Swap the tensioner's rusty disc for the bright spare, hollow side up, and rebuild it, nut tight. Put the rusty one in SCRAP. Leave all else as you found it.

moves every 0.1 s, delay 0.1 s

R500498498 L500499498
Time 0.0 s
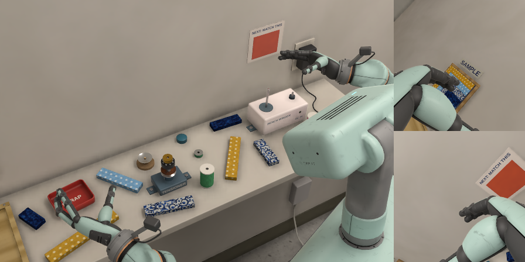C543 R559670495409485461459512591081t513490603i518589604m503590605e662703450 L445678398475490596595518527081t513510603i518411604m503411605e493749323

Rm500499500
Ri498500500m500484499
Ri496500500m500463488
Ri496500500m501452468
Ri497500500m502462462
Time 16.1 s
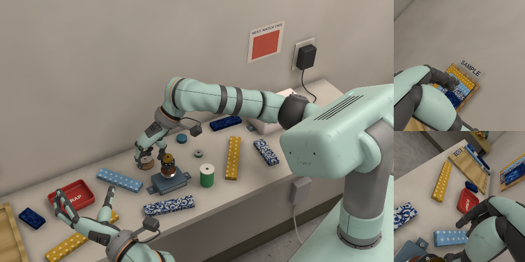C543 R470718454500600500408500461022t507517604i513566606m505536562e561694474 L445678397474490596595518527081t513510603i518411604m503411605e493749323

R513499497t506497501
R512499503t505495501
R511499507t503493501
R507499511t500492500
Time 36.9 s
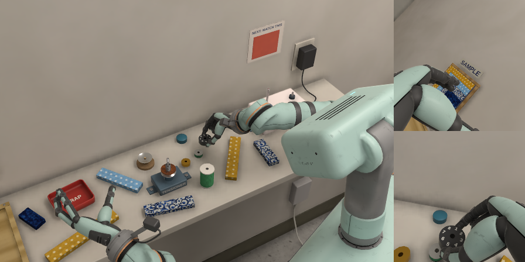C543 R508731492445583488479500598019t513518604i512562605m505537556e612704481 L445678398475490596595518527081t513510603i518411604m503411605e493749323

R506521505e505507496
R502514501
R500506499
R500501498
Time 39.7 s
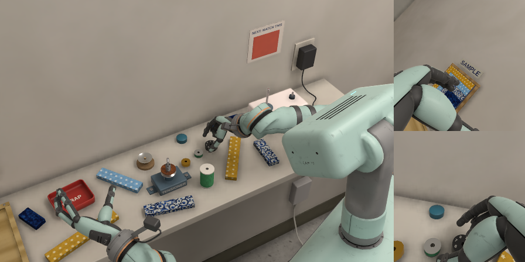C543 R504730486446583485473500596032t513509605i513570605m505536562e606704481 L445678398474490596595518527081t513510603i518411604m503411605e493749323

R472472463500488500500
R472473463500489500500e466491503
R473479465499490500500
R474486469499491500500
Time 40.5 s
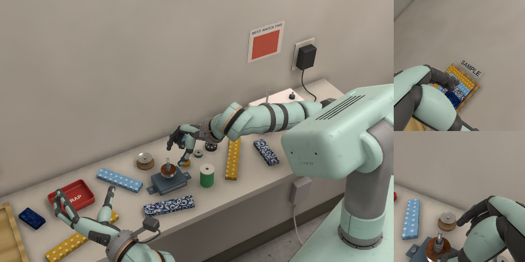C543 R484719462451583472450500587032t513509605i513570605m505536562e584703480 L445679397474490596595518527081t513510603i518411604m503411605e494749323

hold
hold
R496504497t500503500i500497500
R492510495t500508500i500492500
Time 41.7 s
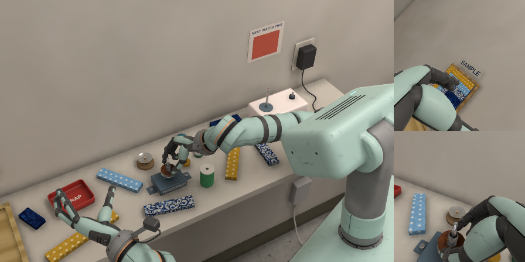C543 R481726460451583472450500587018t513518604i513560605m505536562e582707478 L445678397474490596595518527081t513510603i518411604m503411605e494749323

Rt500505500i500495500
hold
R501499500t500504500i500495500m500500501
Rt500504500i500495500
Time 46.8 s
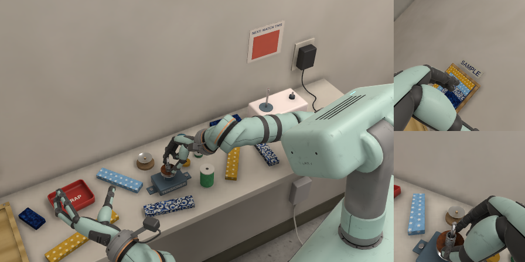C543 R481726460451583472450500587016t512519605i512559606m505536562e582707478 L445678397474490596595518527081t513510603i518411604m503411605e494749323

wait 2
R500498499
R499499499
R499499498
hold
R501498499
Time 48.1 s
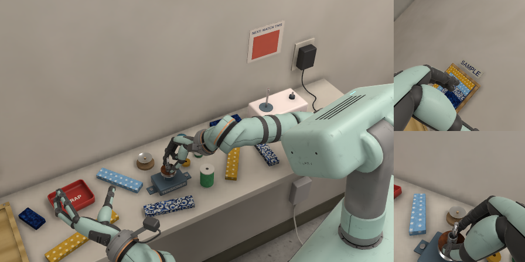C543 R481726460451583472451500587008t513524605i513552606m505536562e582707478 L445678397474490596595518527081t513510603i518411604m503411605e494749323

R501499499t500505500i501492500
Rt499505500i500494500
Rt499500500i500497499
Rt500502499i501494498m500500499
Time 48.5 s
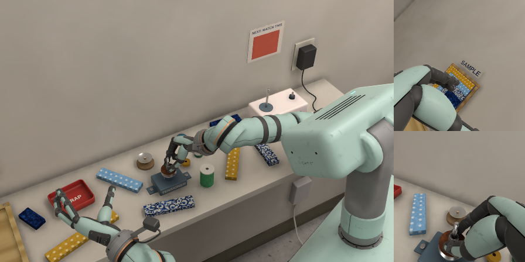C543 R481726460451582472451500587003t513527605i513549607m505536562e582707478 L445678398475490596595518527081t513510603i518411604m503411605e494749323

Ri501494498m500500498
Ri501495498
Ri500496498m500500498
R502497498i500497498m500500498
R501492498i500497498
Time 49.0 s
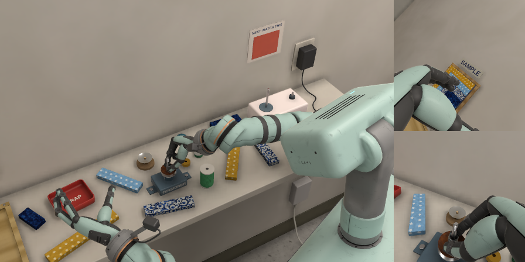C543 R480726460451583472451500587003t513526605i513547606m505536560e582707478 L445679398474490596595518527081t513510603i518411604m503411605e494749323

R501485498
R502482498
R502483498
R501488498
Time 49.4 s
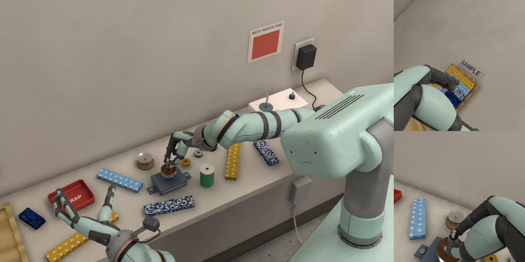C543 R480721460451583472451500587003t513526605i513547606m505536559e581704479 L445678398474490596595518527081t513510603i518411604m503411605e494749323

hold
hold
hold
Lm500501500
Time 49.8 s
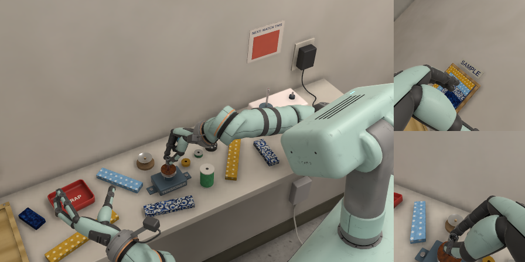C543 R480719460451583472451500587003t512526605i513547606m505536559e580704479 L445678398475490596595518527081t513510603i518411604m503411605e494749323

Li498500500m500513500
Li497500500m500540488
Li496500500m501547471
Li496500500m502538460
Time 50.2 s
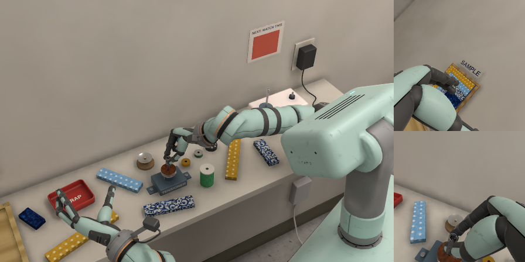C543 R480719460451583472451500587003t512526605i513547606m505536559e580704479 L445678398474490596595518527074t513510603i516411604m503436601e494749323

Li498500500m502518467
Li499500500
Lm500501494
hold
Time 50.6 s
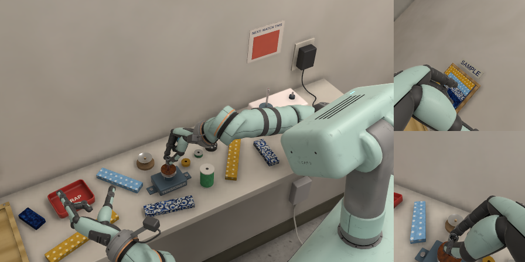C543 R480719460451583472451500587003t512526605i513547606m505536559e580704479 L445678398474490596595518527061t513510603i513411604m505463564e494749323

R502494498 L502500501499501500500t500495501i500505501m500500499
R502487498 L505503505497502500500t500491500i500511498
R503481499 L508507511493504500500t500488496i500511496
R505476500 L511511518489507501500t500487489i500512488
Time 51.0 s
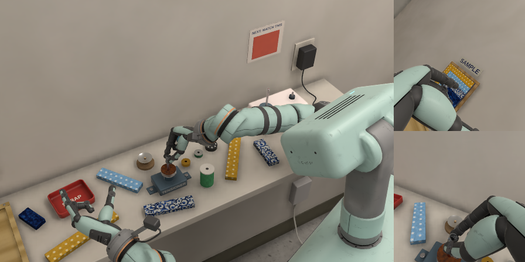C543 R481716460451583472451500587003t512526605i513547606m505536559e580701480 L446680400477493597595519524050t513504604i513420604m505463562e493748323

R513477508 L514514523486510501500t500488488i500508489
R526484520 L515516526485510500500t500490498i500507499m500500499e480491502
R535489527 L515517527484510500500t500501499i500500499m500500501e479490505
R537491528 L515517528484511500500t500499497i500501498m500500501
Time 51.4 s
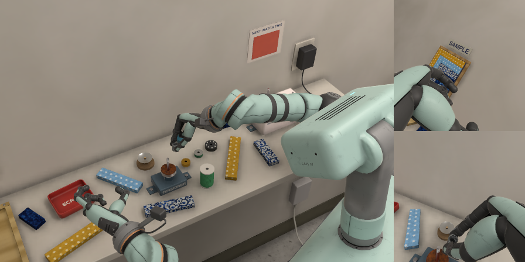C543 R488708466451583472451500587004t512524605i514546606m505536559e591696483 L452688410490514599597522507031t513490596i513430596m505463562e486745324

R531492523 L516516527484511500500t500491496i501510495m500500499
R522494516 L516517527484511501500t501480494i502519493m500500497
R512496508 L514517527484510501500t500502498i500498498m500500499
R504498502 L514517527484510500500t500504498i499495500m500500501e485486518
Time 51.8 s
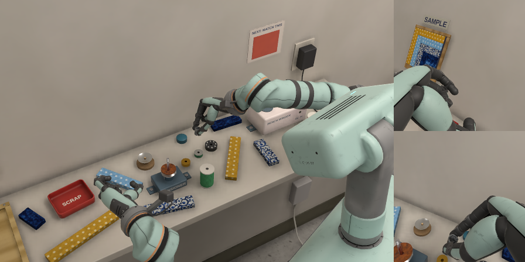C543 R500706475451582472450500587004t512524605i514546606m505536559e603693485 L459697423505537593596522486015t513480592i514442591m505463561e480741330

L514517527484510500500t499512499i498488501e485485520
L514516527485510500500
Rt502505499i500499499 L515516527485511500500t500503500
L516516528484511500500t500501500
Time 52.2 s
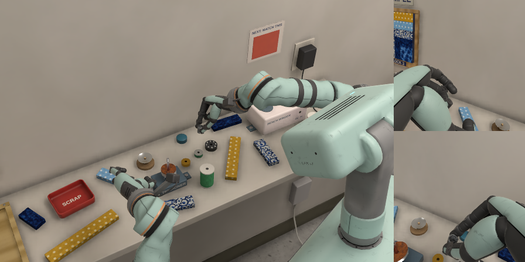C543 R500706476451583472451500587004t512524605i514546606m505536559e603693485 L466706436518558580593517467030t513490591i513431591m505463562e474735340

L516517528484510500500
R501498499 L515517528485510500500
L515518527486510501500
L516520527487509501500
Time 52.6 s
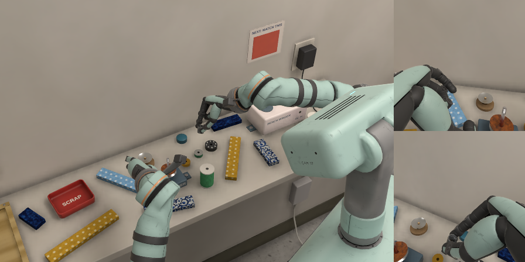C543 R501705476451583472451500587004t514524605i514546606m505536559e603693485 L472715448529574560586506450031t513491591i513431591m505463562e473728352

L514519523490506500500
L510516515495503500500
L506510507
L502503501
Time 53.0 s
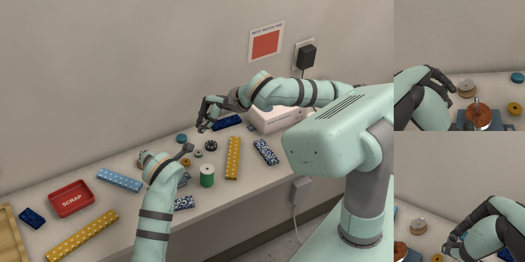C543 R501706476451582472451500587004t514524605i514546606m505536559e603693485 L478723457533581548582500443031t513491591i513431591m505463562e475726358

hold
hold
hold
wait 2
L500497497
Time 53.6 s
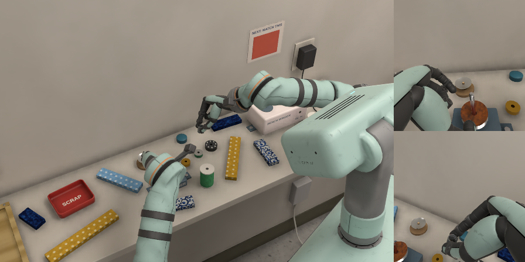C543 R501706476451582472450500587004t514524605i514546606m505536559e603693485 L478724457533581548582500443031t513491591i513431591m505463562e475726358

hold
hold
hold
L502501501
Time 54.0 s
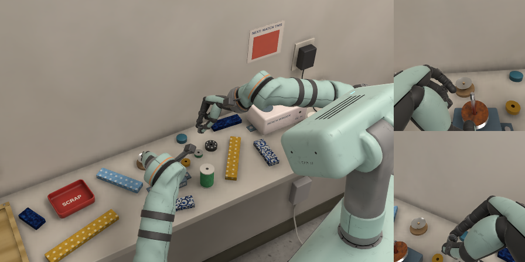C543 R501705476451582472450500587004t514524605i514546606m505536559e603693485 L478724457533581548582500443031t513491591i513431591m505463562e475726358

L504505504
L506508506
L506510507
L504509504
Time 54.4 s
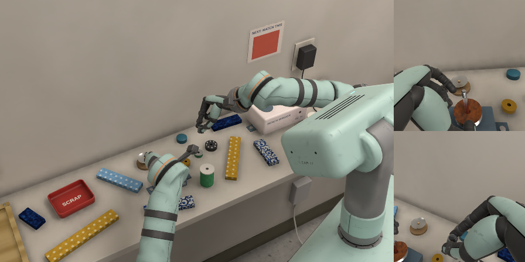C543 R501706476451582472451500587004t514524605i514546606m505536559e603693485 L480727460533581548582500443031t513491591i513431591m505463562e477727359

L502507501
L501504500
Rt499505499i500499499
hold
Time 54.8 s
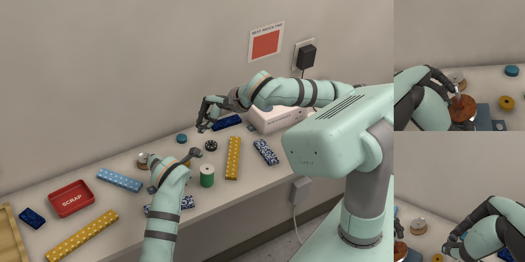C543 R501705476451582472450500587004t513524605i514546606m505536559e603693485 L480730461533581548582500443031t513491591i513431591m505463562e478728359

hold
L500498498t501494500i501506500
Lt501489500i501510500
Lt500498500i500502500m500500499
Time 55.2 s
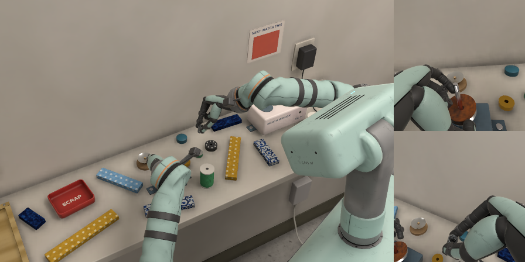C543 R501706476451582472450500587004t512524605i514545606m505536559e603693485 L480730461533581548582500443025t513486591i513435591m505463562e478728359

Lt500500499i500501500m500501500
Li500501499
Lt500500499i501504499m500500498
hold
Lt500497501i500504501m500499501
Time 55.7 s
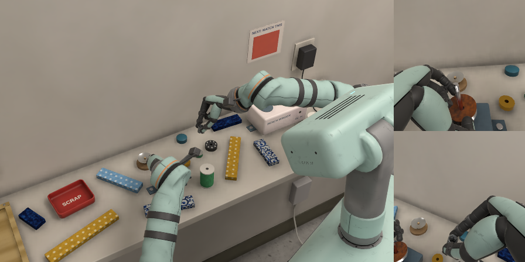C543 R501706476451582472450500587004t512524605i514545606m505536559e603693485 L480730461533581548582500443022t513486590i514439591m505463560e478728359

Li500499501m500500502
Lt500500501i500500501
Lt500499499i500502499m500500499
Lt500500499m500500497
L500498499t500498499i500504499
Lm500500497
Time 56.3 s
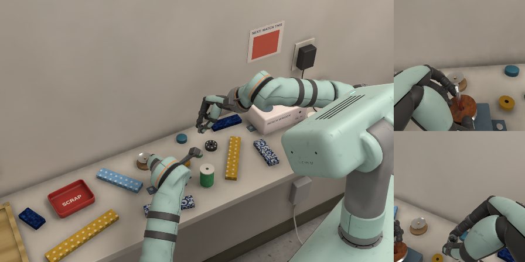C543 R501706476451582472451500587004t512524605i514545606m505536559e603693485 L480730461533581548582500443022t513485591i514439591m505463560e478728359

L500497499
Lm500500498
L501496498
L501495498
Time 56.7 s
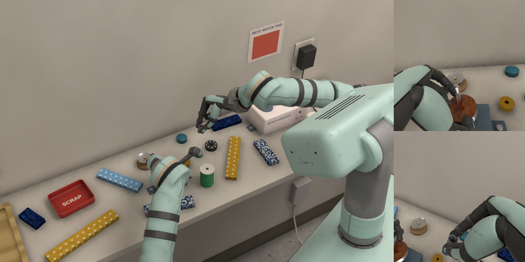C543 R501705476451582472450500587004t512524605i514545606m505536559e603693485 L480729461533581548582500443021t513485591i514438592m505463558e478727359

L500494499
L500493499e496495502
L500490498e494492502
L500487498e492490503
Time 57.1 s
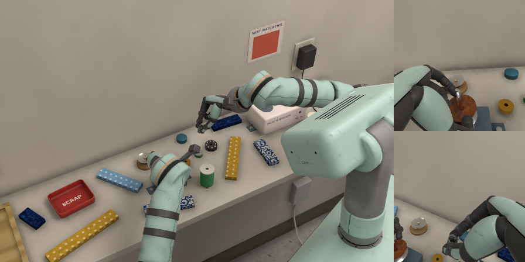C543 R501705476451582472450500587004t512524605i514545606m505536559e603693485 L480727461533581548582500443021t513485591i514438592m505463558e476726360

L500488499e493491503
hold
hold
L500498498
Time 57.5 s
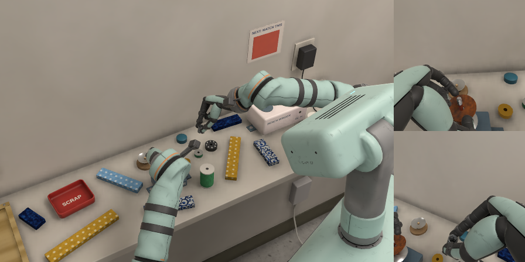C543 R501706476451582472450500587004t512524605i514545606m505536559e603693485 L480724461533581548582500443021t513485591i514438592m505463558e475724360

hold
L501494499
L501487499
L500481498
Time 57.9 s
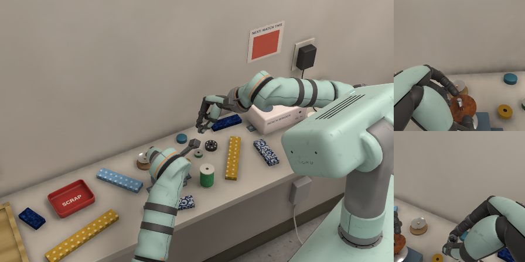C543 R501706476451582472450500587004t512524605i514545606m505536559e603693485 L480722461533581548582500443021t513485591i514438592m505463558e475723361

L500477498
L491481496500498499500
L475492492499493498500
L462503489499489498500
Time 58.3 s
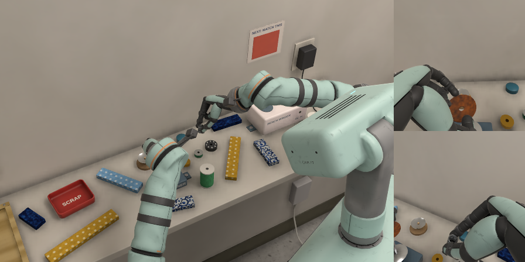C543 R501706476451582472450500587004t512524605i514545606m505536559e603693485 L475715459532581549585499447021t513485591i514438592m505463558e473720362

L454508487500488498500
L452511486499487498500
L452511486499486498500
Rt501505499i500499499 L453511486499486497500
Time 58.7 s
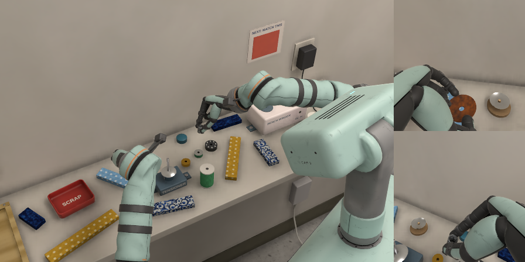C543 R501705476451583472450500587004t512524605i514545606m505536559e603693485 L455720454525580554593495464021t513485591i514438592m505463558e469721356

L453511486499487498500e490496490
L453511487499487498500e490494492
L452511487499486498500e492494495
L454511487499487498500e493493497
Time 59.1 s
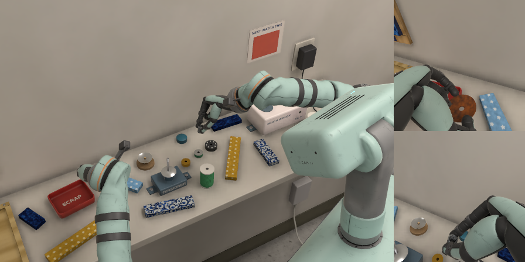C543 R501706476451583472451500587004t513524605i514545606m505536559e603693485 L433726448518581557598490483021t513485591i514438592m505463558e465719352

L458512488500488498500
L467512490500490499500
L482513494500494500500
L493509497
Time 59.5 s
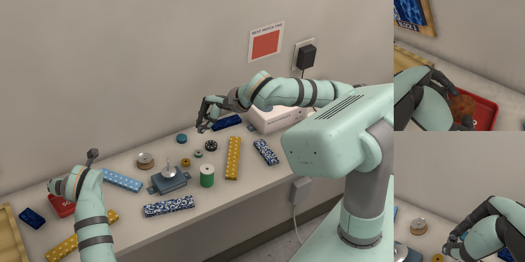C543 R501705476451583472450500587004t513524605i514545606m505536559e603693485 L419732444512580558599488497021t513485591i514438592m505463558e464717351

L499504498500499500500
hold
hold
hold
hold
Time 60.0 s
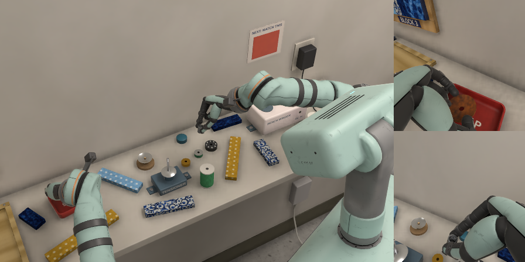C543 R501705476451583472450500587004t513524605i514545606m505536559e603693485 L418733444511580558599488498021t513485591i514438592m505463558e464718351

L501504501
L501511502
L501513501
L500512499
